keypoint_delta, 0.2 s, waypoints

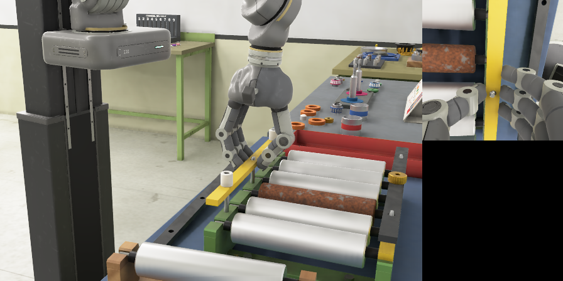R 82 306 912, -7 100 3, -92 -8 38, 14, tips 0 -19 175, 30 18 178, 0 18 178, -30 18 178. Base. Camera 1248, 0 29 96, 100 -1 0

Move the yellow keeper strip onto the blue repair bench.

R500478500487499506512501496t500527487i500485495m500485495r500485494 B500500500
